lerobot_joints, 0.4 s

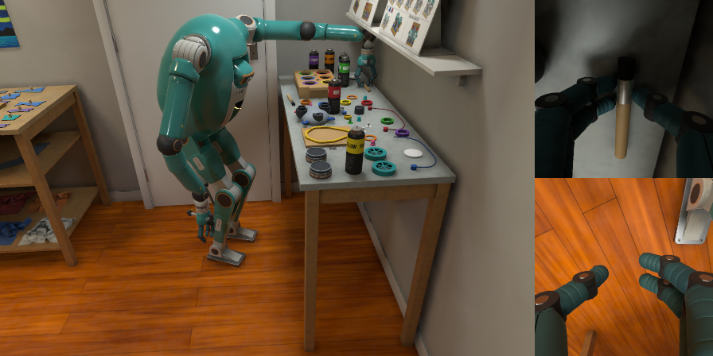R joints 10 36 -69 64 3 -27 -18, 42 -311 327, -1 -1 -100, -1 100 -1, 30, tips 0 -24 145, 12 23 147, -12 23 147. L joints 84 62 -56 47 -98 88 23, 616 458 837, 0 0 -100, 94 35 0, 15, tips 0 17 145, 12 -15 147, -12 -15 146. Torso joints 426. Base. Camera 785 -1496 1435, -30 81 -51, 95 32 -4
{"right_j1.pos": 9.6, "right_j2.pos": 36.4, "right_j3.pos": -68.6, "right_j4.pos": 63.7, "right_j5.pos": 3.2, "right_j6.pos": -27.3, "right_j7.pos": -17.7, "right_grip.pos": 23, "right_thumb_x.pos": 0.0, "right_thumb_y.pos": -24.0, "right_thumb_z.pos": 145.5, "right_index_x.pos": 11.5, "right_index_y.pos": 22.6, "right_index_z.pos": 146.6, "right_middle_x.pos": -11.5, "right_middle_y.pos": 22.6, "right_middle_z.pos": 146.6, "left_j1.pos": 83.7, "left_j2.pos": 62.0, "left_j3.pos": -55.6, "left_j4.pos": 47.2, "left_j5.pos": -97.6, "left_j6.pos": 87.5, "left_j7.pos": 23.1, "left_grip.pos": 12, "left_thumb_x.pos": 0.0, "left_thumb_y.pos": 17.1, "left_thumb_z.pos": 145.1, "left_index_x.pos": 11.5, "left_index_y.pos": -14.8, "left_index_z.pos": 146.6, "left_middle_x.pos": -11.5, "left_middle_y.pos": -15.5, "left_middle_z.pos": 146.4, "t1.pos": 426.0, "forward.pos": 0.0, "left.pos": 0.0, "turn_left.pos": 0.0}

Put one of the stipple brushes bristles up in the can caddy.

{"right_j1.pos": 9.6, "right_j2.pos": 36.3, "right_j3.pos": -68.6, "right_j4.pos": 63.6, "right_j5.pos": 3.3, "right_j6.pos": -27.3, "right_j7.pos": -17.7, "right_grip.pos": 23, "right_thumb_x.pos": 0.0, "right_thumb_y.pos": -23.7, "right_thumb_z.pos": 145.7, "right_index_x.pos": 11.5, "right_index_y.pos": 22.6, "right_index_z.pos": 147.1, "right_middle_x.pos": -11.5, "right_middle_y.pos": 22.6, "right_middle_z.pos": 147.1, "left_j1.pos": 83.7, "left_j2.pos": 62.0, "left_j3.pos": -55.6, "left_j4.pos": 47.2, "left_j5.pos": -97.6, "left_j6.pos": 87.5, "left_j7.pos": 23.1, "left_grip.pos": 0, "left_thumb_x.pos": 0.0, "left_thumb_y.pos": 6.0, "left_thumb_z.pos": 141.1, "left_index_x.pos": 11.5, "left_index_y.pos": -5.2, "left_index_z.pos": 143.5, "left_middle_x.pos": -11.5, "left_middle_y.pos": -6.9, "left_middle_z.pos": 143.7, "t1.pos": 426.0, "forward.pos": 0.0, "left.pos": 0.0, "turn_left.pos": 0.0}
